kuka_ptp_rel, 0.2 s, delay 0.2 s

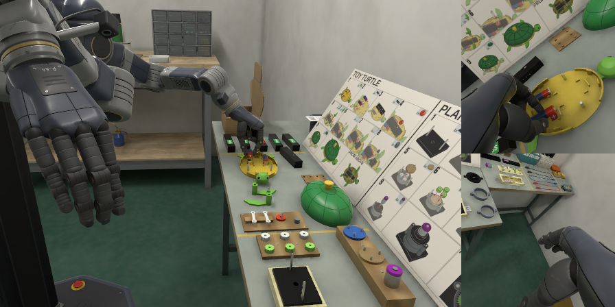R joints -31 81 55 105 -65 -97 -35, 494 -316 245, 0 0 -100, 89 -45 0, 96, tips 15 -12 123, 21 106 124, 4 106 125, -13 107 122, -28 104 102. L joints 77 65 -89 101 42 -65 49, 511 352 38, 4 -9 -99, -94 -34 0, 1, tips 15 -36 124, 16 -60 125, 6 -45 63, -10 -42 56, -22 -41 51. Torso joints 495. Camera 755 -599 436, -28 88 -38, 95 32 3

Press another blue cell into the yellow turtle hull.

R: PTP_REL {A1 0.02, A2 -0.01, A3 0.02, A4 -0.06, A5 0.02, A6 0.02, A7 0.03}
L: PTP_REL {A1 -0.50, A2 -0.53, A3 -0.03, A4 0.07, A5 -1.45, A6 -0.89, A7 1.96}
L: GRIP(0.0)
